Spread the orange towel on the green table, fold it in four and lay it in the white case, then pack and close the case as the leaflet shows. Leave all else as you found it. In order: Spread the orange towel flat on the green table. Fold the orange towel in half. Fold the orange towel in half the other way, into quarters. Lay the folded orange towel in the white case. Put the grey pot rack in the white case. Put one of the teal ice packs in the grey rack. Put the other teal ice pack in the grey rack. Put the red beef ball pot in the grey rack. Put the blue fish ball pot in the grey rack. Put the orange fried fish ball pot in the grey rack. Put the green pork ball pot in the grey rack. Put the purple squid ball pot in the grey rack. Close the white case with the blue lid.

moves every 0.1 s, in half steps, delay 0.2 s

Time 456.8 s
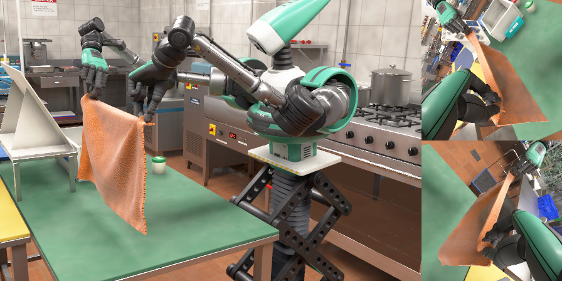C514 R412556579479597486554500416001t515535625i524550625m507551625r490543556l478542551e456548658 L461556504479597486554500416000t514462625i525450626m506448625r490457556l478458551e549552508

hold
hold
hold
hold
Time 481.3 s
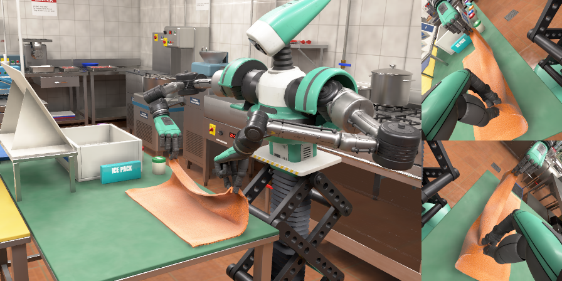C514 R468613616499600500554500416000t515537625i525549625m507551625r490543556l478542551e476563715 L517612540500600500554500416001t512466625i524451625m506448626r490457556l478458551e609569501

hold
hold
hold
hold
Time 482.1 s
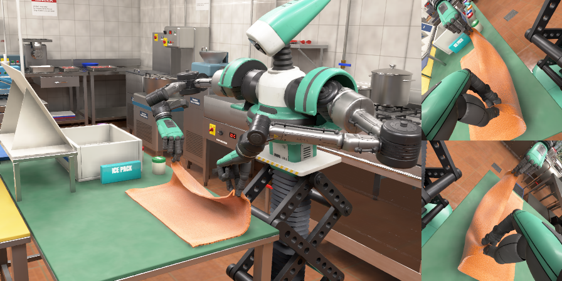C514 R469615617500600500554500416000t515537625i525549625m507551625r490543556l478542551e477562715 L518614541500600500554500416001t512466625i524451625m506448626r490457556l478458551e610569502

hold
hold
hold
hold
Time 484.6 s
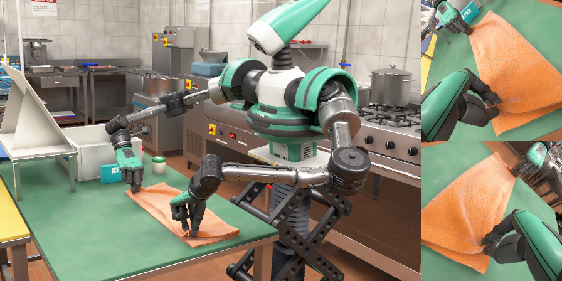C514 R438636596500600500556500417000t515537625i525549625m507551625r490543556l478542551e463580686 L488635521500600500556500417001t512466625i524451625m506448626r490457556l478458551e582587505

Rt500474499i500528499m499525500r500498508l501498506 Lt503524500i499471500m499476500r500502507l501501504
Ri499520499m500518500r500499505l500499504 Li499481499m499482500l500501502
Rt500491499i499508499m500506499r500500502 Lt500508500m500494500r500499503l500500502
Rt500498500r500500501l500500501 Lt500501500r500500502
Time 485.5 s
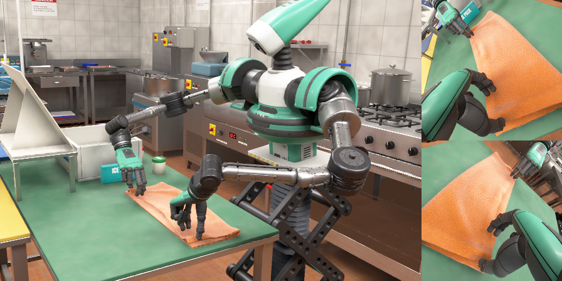C514 R438636596500600500556500417051t515514624i524579625m506580625r490540566l478539559e463580686 L488635521500600500556500417051t515486624i524420625m506421625r490460566l478460558e582587504

R494500508e500492506 L506498492
R494500508 L506498492
R493496510 L507498490
R494492511 L507494490
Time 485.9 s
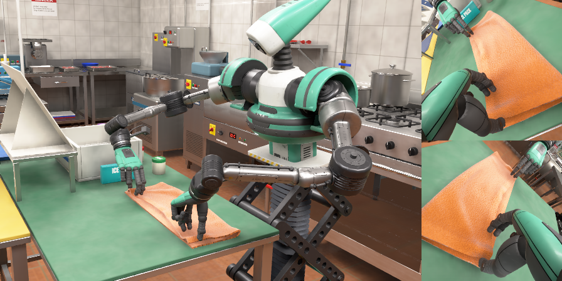C514 R437636597500600500555500417050t515514624i524579625m506580625r490540566l478539559e463580686 L489635519500600500555500417051t515486624i524420625m506421625r490460566l479461559e582587504

R497484508 L505486493
R497476506 L500478497
R497462506 L500466500
R500450503 L503456500
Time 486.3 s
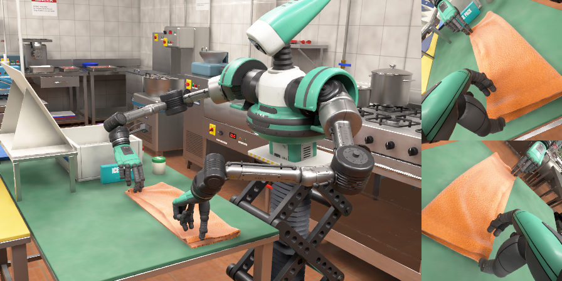C514 R436633599500600500555500417050t515514624i524579625m506580625r490540566l478539559e463579688 L490633518500600500556500417051t515486624i524420625m506421625r490460566l479461560e583586504

R516446494 L509464497
R539452483 L514480495
R566474466 L512492495
R584492452e497502491
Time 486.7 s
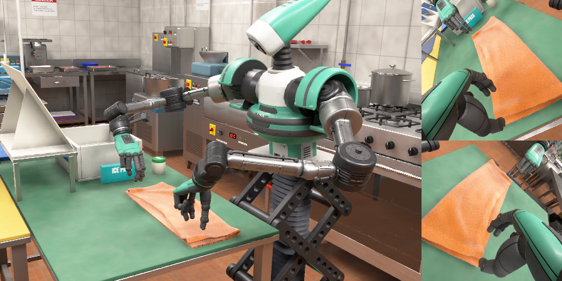C514 R438623598500600500555500417050t515514624i524579625m506580625r490540566l478539559e463576689 L491625517500600500555500417051t515486624i524420625m506421625r490460566l479461560e584584503

R594504448e498506486 L500500500
R594504448e495508480
R595506447e494512473
R595504447
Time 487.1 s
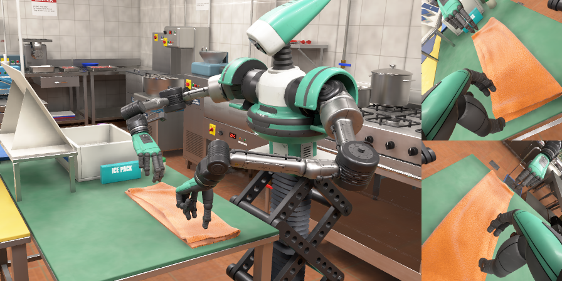C514 R455622589500600501555501417050t515514624i524580625m506580625r490540566l478539559e462576688 L492625517500600500555500417051t515486624i524420625m506421625r490460566l479461560e585583503

R593502447
R593504447
R593504444
R590504441
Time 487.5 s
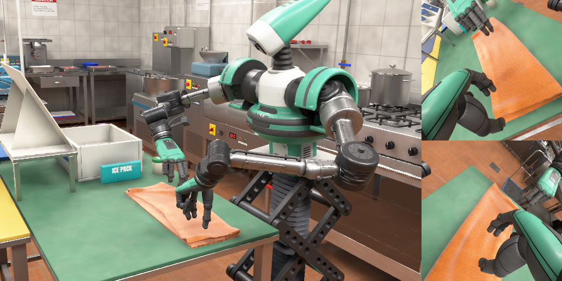C514 R475623577500600500555501417050t515514624i524580625m506580625r490540566l478539559e461579680 L492625517500600500555500417051t515486624i524420625m506421625r490460566l479461560e585583503

R583504434
R576504426e503512415
R570504419e509508407
R563504415e515508404
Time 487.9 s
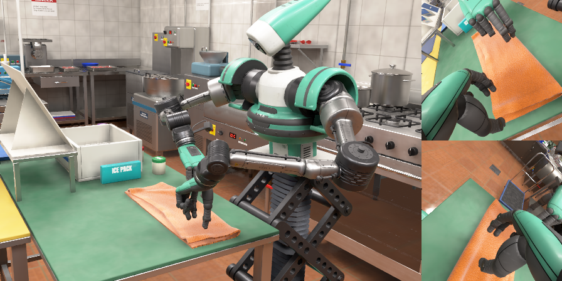C514 R494624564500600501555501417050t515514624i524580625m506580625r490540566l478539559e461583666 L492625517500600500555500417051t515486624i524420625m506421625r490460566l479461560e585583503

R560506412e525508403
R557506412e530504406
R551502420
R544502432
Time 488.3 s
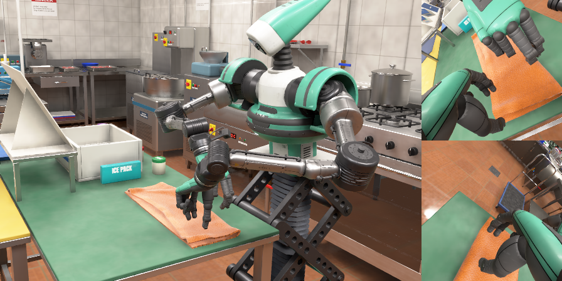C514 R507625546500600501556501417050t515514624i524580625m506580625r490540566l478539559e464585646 L492625517500600500555500417051t515486624i524420625m506421625r490460566l479461560e585583503

R530502453
R517502471
R506500486
hold
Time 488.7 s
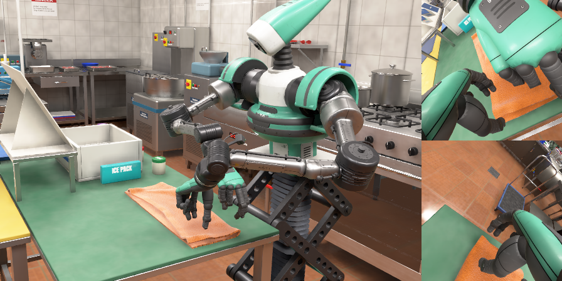C514 R515626533500600501556501417050t515514624i524580625m506580625r490540566l478539559e470585631 L492625517500600500555500417051t515486624i524420625m506421625r490460566l479461560e585583503

hold
hold
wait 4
R500506500 L499506499
R500516497501500501500 L499516496501500501500
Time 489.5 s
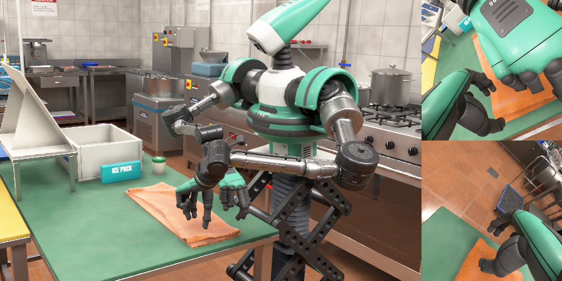C514 R516626532500600500555500417050t515514624i524580625m506580625r490540566l478539559e471585629 L492625517500600500555500417051t515486624i524420625m506421625r490460566l479461560e585583503

R499532493506502503500 L496532493506502503500
R496544490507502505500 L496544490507502505500
R497546491506500503500 L497546491
R497540494503500503500 L497540494503500503500
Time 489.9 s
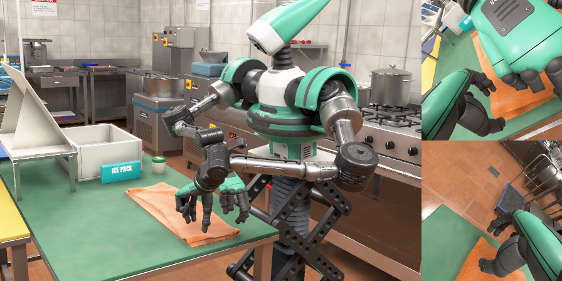C514 R516629531499600502555502417050t515514624i524580625m506580625r490540566l478539559e472586628 L491628516499600502555502417051t515486624i524420625m506421625r490460566l479461560e585584503

R499530499 L499532499
R500520500 L500522500
R501510501
hold
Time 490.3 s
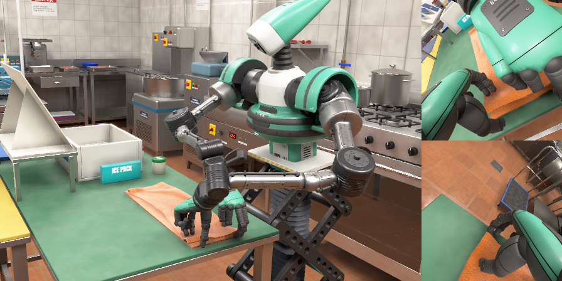C514 R515638530497600505555506416050t515514624i524580625m506580625r490540566l478539559e475588626 L491637515497600505555506416051t515486624i524420625m506421625r490460566l479461560e584588505

hold
hold
R499506501t501505500i500495500m500495500 L501506501t500495500i500505501m500504501
R497506503 L500506503
R496506504i500495500 L498506504t500495500i500505500m500505500
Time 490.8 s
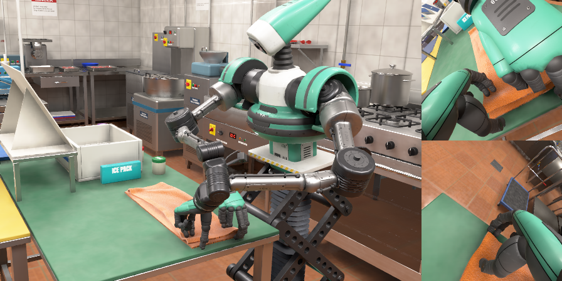C514 R515639530497600505555506416051t514514624i524579625m506580625r490540566l478539559e475588626 L491638515496600505555506416050t515486624i524421625m506421625r490460566l479461560e584588505

R496506504t501505500i500495500m500496500 Lt500496500i500506500m500505500
R497506506i500495500m500496500 L499508501t500496500i500506500m500505500
R497506506t501504500i500495500m500496500 L499506501t499496500
R496506504t501504500i500495500m500496500 L500506503t499496500i500506500m500504501
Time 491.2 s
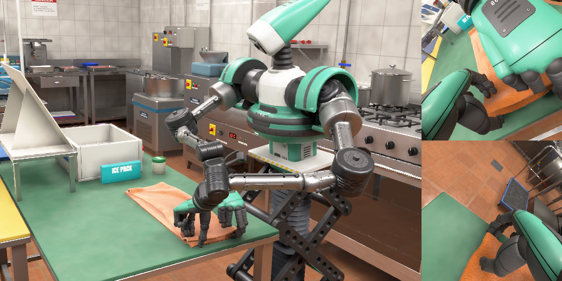C514 R514639530497600505555506416042t514517624i524574625m506574625r490540566l478539559e475588627 L490637516496600505555507416040t516481625i524426625m506426625r490460566l479461560e584588505

R496506504i500495500m500496500 L500508503t500495500i500507500m500504501
R496506504t501504501i500495500m500496501 L500508503t500495500i500507500m500505500
R496506504i500494500m500496501 Lt500495500i500507500m500505500
R496506504t501504501i500494500m500495500 L500508500t500495500i499508499m500505500
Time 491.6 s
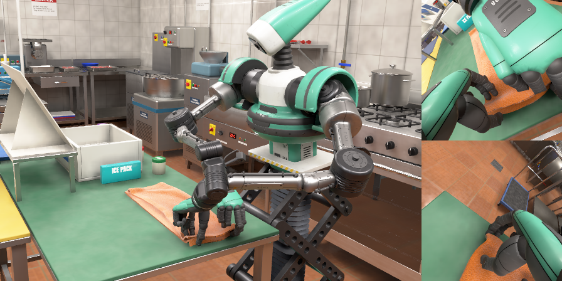C514 R514639531497600505555506416033t514520624i524567626m506569625r490540566l478539559e474589628 L489637517496600505555507416030t515476625i524431626m506431625r490460566l479461560e583589505

R497506506t501505500i500494500m500494500 L499508501t500495500i499508499m500505500
R497508506t501506500i500494500m500494500 L499508501t500495499i500508499m500505500
R496508504t501506500i500494500m500494500 L499508501t500495500m500504501
R496508504t501506500i500494500m500494500 L500508503t500495500i500506500m500504501
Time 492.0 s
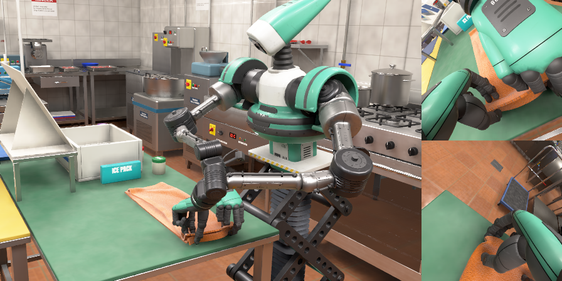C514 R513638532497600505555506416022t514525625i524560626m506563626r490540566l478539559e474589629 L489637517496600505555506416017t515470625i524439626m506437625r490460566l479461560e583589505

Rt501506500i499493500m500494500 Lt500495500i499506500m500504500
R497508503t501504500i499492499m500494499 Lt500493499i500506500m500505500
Rt501502500i499491498m500493499 L501510499t500496499i500504499m500505500
Rt501502499m500493499 Li500502499m500506500
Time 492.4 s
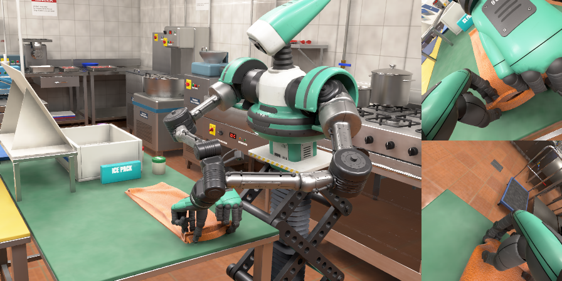C514 R513638533497600504555506416013t514528625i525555627m506557626r490540566l478539559e473589629 L488637518496600505555506417010t515468625i524444626m506442625r490460566l479461560e583589506

Ri499496499m500493499 Lt501483495i498509497m499506497r500499499l500500499
Rt501506499m500497498 L503510497t503470489i496515494m499511494r500500497l500500498
Rt502519495i497491497m499492495r500500499l501500499 Lt504461482i494520491m498515491l501500497
Rt504532490i495486494m498487492r500500497l501500497 Lr500500497
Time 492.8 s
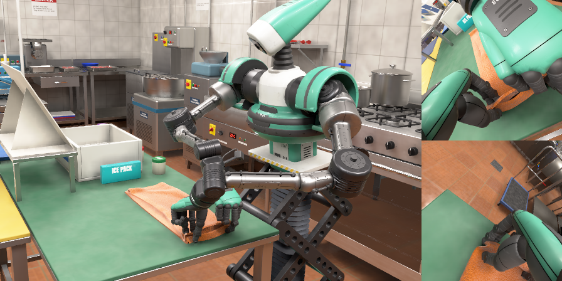C514 R513638533497600504555505416010t514527625i525551626m507553627r490540566l478539559e473589629 L488637518496600505555506416008t515468625i524446626m507445626r490460566l479461559e583589506

Rt505539484i494482492m498484490 Lr500500497l501499497
Rm500486492r500500497 Li494516492r500500497
Rm501488493r500500497l501501498 Lr500500497l500500498
Rl501501498 Li494517492r500500497l500500498
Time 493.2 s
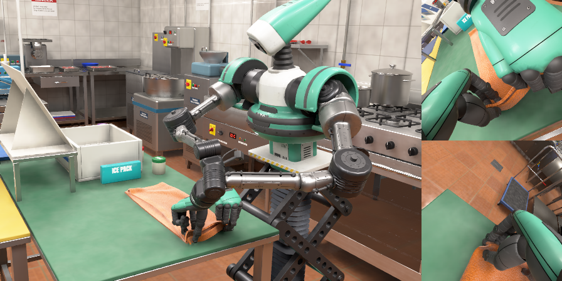C514 R513638533497600504555506416002t513531624i523548625m503548623r490540563l479539557e473589630 L488637518496600505555506416002t515466625i525450625m503448624r490460562l479461556e583589505

Rt506536484i495483492m499487493r500500497l500500498 Ll500500498
R499504501r500500497l500500498 L499504499r500499497l500499498
R497496506m498486493l500500498 L496496504t505463482
R491480514t505537484r500501498l500501498e484488515 L490480512499500499500l500499499
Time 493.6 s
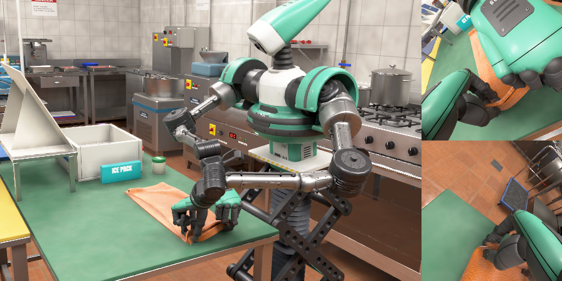C514 R513638533496600504555506416002t514531624i523548625m506548623r490540560l479540555e473589630 L489637518497600505555506416002t514465625i523449626m503448624r490460559l479460553e583589506

R485456525497500497500m498485492e474480524 L482456525r500499499l500499499e485484492
R479434533r499501499l500501499 L475434534496500498500
R474422540497500497500r499501499l500501499 L471422543r499499499l500499499
R471418546t505538483 L468418548496500498500r499498499
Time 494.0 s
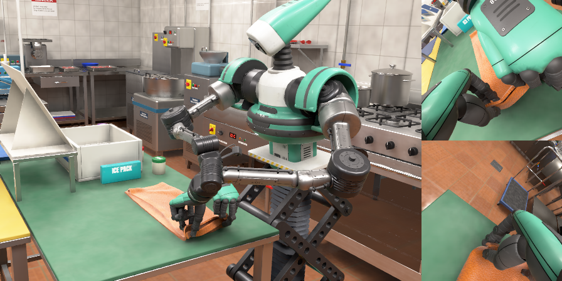C514 R511634536497600504555505416001t514531625i524547625m506548624r491541558l479540552e470586632 L487633521497600505554505416002t514465625i523448626m503448623r490459557l478459552e581588505

R467416550499500499500r500501499l500501499 L466416551
R465418554497500497500r500501499 L463416554497500497500
R461422561497500497500r500502499 L460422559497498497500
R456432568497500497500 L454430568496498498500
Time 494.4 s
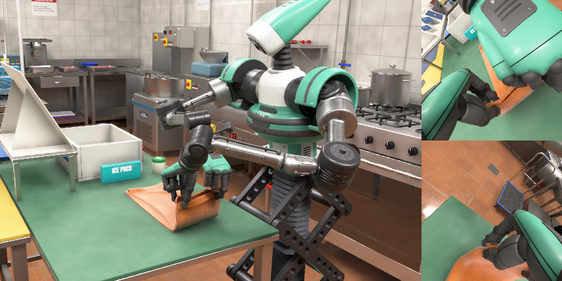C514 R505617545498600502554502416001t514531625i524547625m506548624r490541557l478542551e463581642 L480616531499600502554502416002t514465625i523448626m503448623r490457556l478458551e573584504

R452444575497498497500 L450444576496500498500
R447458582497498497500e487480589 L447458582496500498500e424476527
R443474586497500497500 L443472586496500498500e424478533
R443486588497500497500 L442486587496500498500e423484541
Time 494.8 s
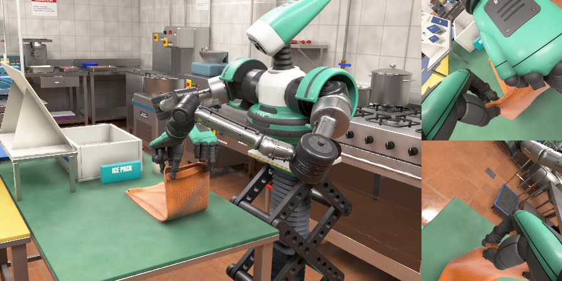C514 R496602559500600498555499416001t514531625i524547625m506548624r490543556l478542551e459576656 L471601545501600499555499416002t514465625i523448626m503448623r490457556l478458551e559580507

R444502590499500496500 L443504588496500498500e427492548
R444516587499500496500 L443516588496500498500e434494553
R446530583497500497500 L444528584496500498500e440498556
R449542577497500497500 L449542577e447502557
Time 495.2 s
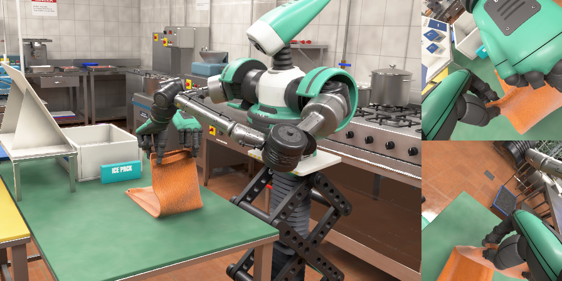C514 R484599577502600496554495416001t514531625i524547625m506548624r490543556l478542551e459574678 L459598563503600496555495416002t514465625i523449626m503448623r490457556l478458551e543576516

R455554572497500497500 L453554570497500500500
R459560565497500497500 L458560564497500500500
R465562557 L464562555497500500500
R470554544499500499500 L470552544497500500500
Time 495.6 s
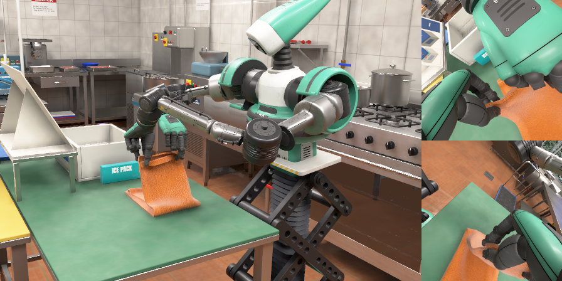C514 R473607594504600493554492416001t514531625i524547625m506548624r490543556l478542551e466573698 L448607580505600494554492417002t514465625i523449626m503448623r490457556l478458551e531576528

R479538530 L482538530497500500500
R489522518 L489520518
R497508508500500500500
hold
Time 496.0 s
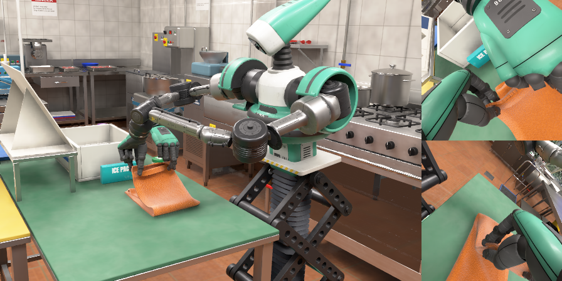C514 R467619603506599491554490417001t514531625i524547625m506548625r490543556l478542551e471572706 L442618589506599492554490417002t514465625i523449626m503448623r490457556l478458551e526578538

hold
L499500499
hold
L500500500
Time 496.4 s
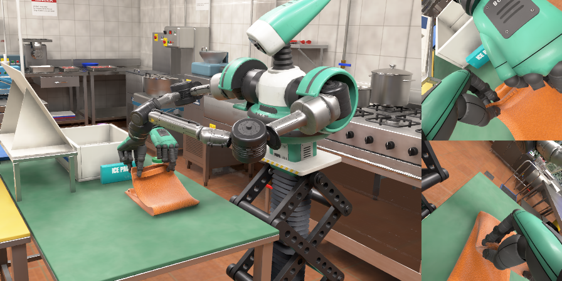C514 R466620605506599491554490417001t514531625i524547625m506548625r490543556l478542551e472572707 L442619590506599492554490417002t514465625i523449626m503448623r490457556l478458551e525578539

hold
R501502501 L500502500
R498508504 L498508504
R497518511 L497518511
R494532520 L494532520
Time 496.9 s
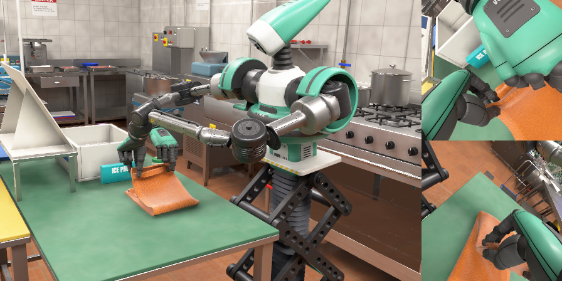C514 R466620605506599492554490417001t514531625i524547625m506548625r490543556l478542551e472572707 L441619590506599492554490417002t514465625i523449626m503448623r490457556l478458551e525579539

R491542525 L491542525e492502518
R491546525 L491548525e490494515
R492542521 L491542519e491492514
R494532514 L494532511e494496511
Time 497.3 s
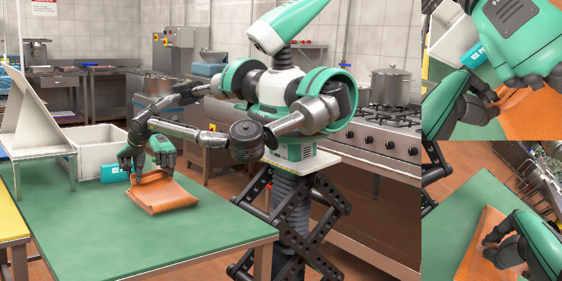C514 R464627609506599492554490417001t514531625i524547625m506548625r490543556l478542551e473572709 L440626595506599492554490417002t514465625i523449626m503448623r490457556l478458551e524580543

R497520506 L497518506e495496507
R500508503 L499508501
hold
hold
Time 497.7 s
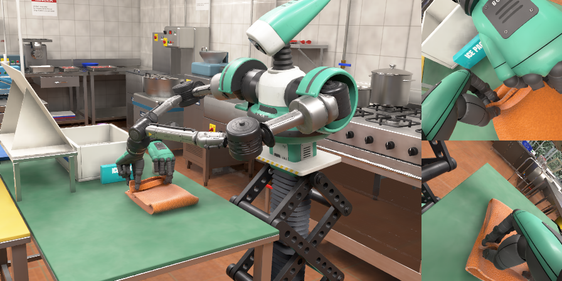C514 R463633611506599491554490417001t514531625i524547625m506548625r490543556l478542551e474573710 L439632597506599491554490417002t514465625i523449626m503448623r490457556l478458551e523579545

Rt505537484 Lt505464483
Rt504528489i497492496m499492494r500499501l500499501 Lt504473488i498511495m502506496r500500501l500501501
Rt502506498i501512502m500512500r500498504l500500503 Lt501497497i501492500m503489501r500501504l501503503
Rt501486500i500528501m500526501r500499506l501498506 Lt500518500i501480500m502477502r500501506l501502507
Rt500480500i500527500m500529501r500498508 Lt500523500i501474499m501480502r500502508l501501507
Rt500479500i499518499m500523500l500499503 Lt500522501i500479499m501480501l500500505
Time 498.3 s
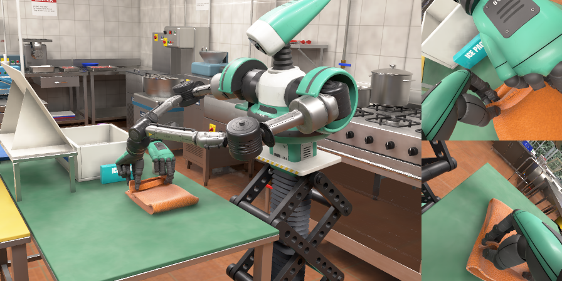C514 R463633611506599492554490417003t514533624i525550625m507551624r490542557l478541552e474573710 L438632597506599492554490417004t515465624i523446626m505445623r490458557l478459552e522578545

Rt500491500i498510499m500509500l500500502 Lt500509499m500491500r500502503l500500502
Rt500498500i499505500r500500502l500500502 Lt500502500i500497500r500500502l500500501
Rt500501500 Lt500499500r500500501
Rm500499500
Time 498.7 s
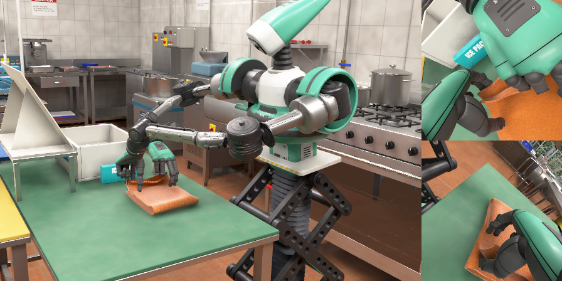C514 R463633611506599492554490417051t515513624i524577625m506581625r490540565l478540557e474573710 L438633597506599492555490417051t515487624i524421625m506420625r490460565l478461559e523578545

Rl500499501
hold
R499498501 L499498501
R497496503l501500500 L498496504e496488498
R497492506 L497492506e494482500
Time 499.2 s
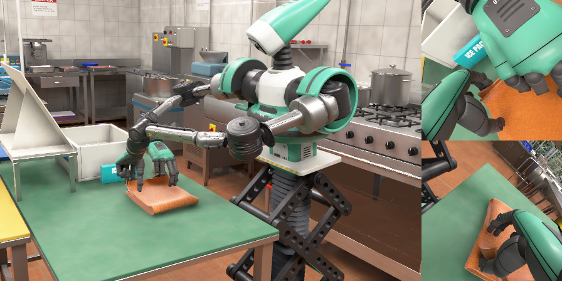C514 R463633611506599492554490417051t515514624i524580626m506580625r490540566l478539559e474573710 L438632597506599492554490417051t515486624i524420625m506420625r490460566l478461559e523578545

R495488507 L495488507e494482503
R494482508 L494482511e493480507
R494476511 L494474511e491474505
R495466510 L494466508e491474503
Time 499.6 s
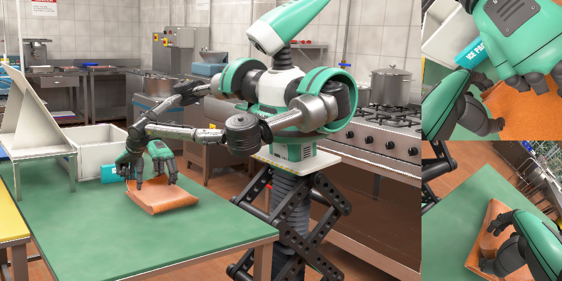C514 R463632612506599492554490417051t515514624i524580626m506580625r490540566l479539559e475572711 L438631598506599491554490417051t515486624i524420625m506420625r490460566l478461559e521576545

R497466506 L497466503
R501470499 L501470499
R512470481501500501500 L514468479503500503500
R526468460506500503500 L529468457506500503500
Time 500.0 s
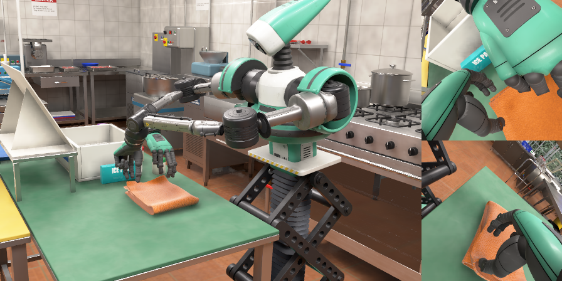C514 R462626614505599491554490417051t515514624i524580626m506580625r490540566l479539559e475569713 L437625600506599491554490417051t515486624i524420625m506420625r490460566l478461559e520571546

R542480434510500505500 L545482431510500505500
R556498416512498508500e460536431 L557502414511500506500
R562512407511498509500 L563512406512500508500
R562512407511500509500 L564514408512500508500
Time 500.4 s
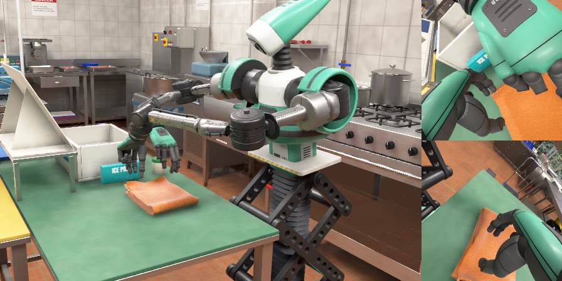C514 R466620607504600495554494416051t515514624i524580626m506580625r490540566l479539559e472572707 L442619592503600495555494416051t515486624i524420625m506420625r490460566l478461559e525571534

R558512416510500507500 L560514415511500506500
R549508427510500507500 L551512425510500505500
R536508448 L537508446507500502500
R523504465503500503500 L525506466506500500500
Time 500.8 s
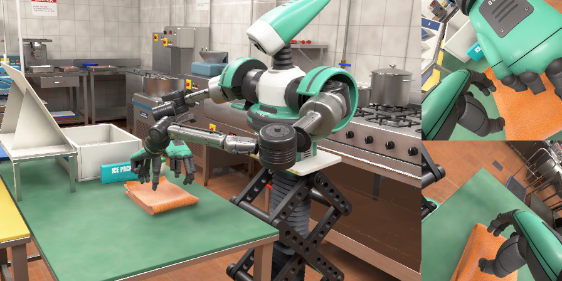C514 R479623588498600504555504417051t515514624i524580626m506580625r490540566l479539559e464580688 L454622573497600503555505417051t515486624i524420625m506420625r490460566l478461559e543577516

R510502485 L512502483
R504500496
hold
hold
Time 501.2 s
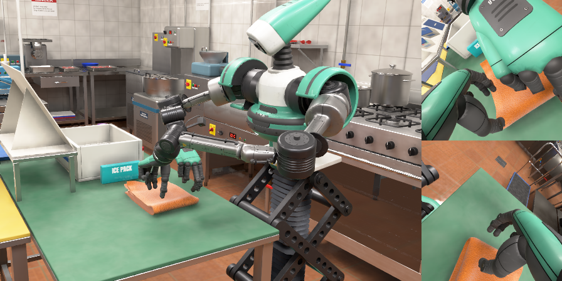C514 R484624579495600507555509417051t515514624i524580626m506580625r490540566l479539559e462583677 L460623565495600508555509417051t515486624i524420625m506420625r490460566l478461559e552579511

R501506501501500501500 L501508499501500501500
R504516504506498503500 L501518499504498504500
R510534507508494506500 L506534497508494506500
R512546508510492507500 L506544497510492507500
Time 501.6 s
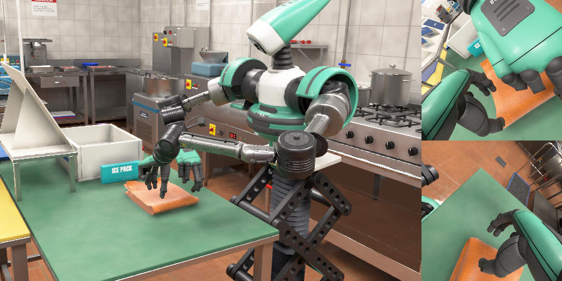C514 R484625580495600507555509417051t515514624i524580626m506580625r490540566l479539559e462584677 L460624564495600508555509417051t515486624i524420625m506420625r490460566l478461559e552580511

R510548507508494506500 L504548496508494506500
R506542503 L501542499
R503532503501498501500e501504499 L501534501501498501500
R501522501 L501524501
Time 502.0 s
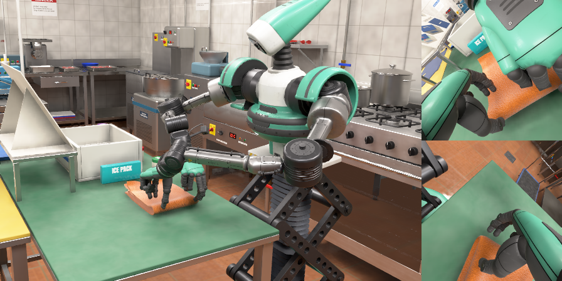C514 R486633581490599514558517420051t515514624i524580626m506580625r490540566l479539559e463586675 L461632564490599513558517420051t515486624i524420625m506420625r490460566l478461559e556585511

R499512501
L501506499
L500506500i499500500m500501500
Lt500501500i499501500
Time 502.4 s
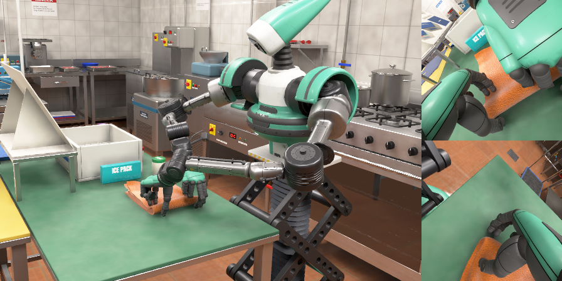C514 R486638581489598514558518421051t515514624i524579625m506580625r490540566l479539559e463587675 L461637564489598514558518421050t515485624i524420625m506420625r490460566l478461559e557587512

Rt500503500i500497500m500497500 Lt500498500i500503500m500503500
Rt500505500i500495500m500495500 Lt500495500i500505500m500505500
R497504503m500495500 L499504501
Ri500495500m500495500 L497504503i500505500m500504500
R497504503t500505500i500495500m500495500 L497504503t500496500i500505500m500505500
R498504504i500495500m500495500 L499504501i500505500
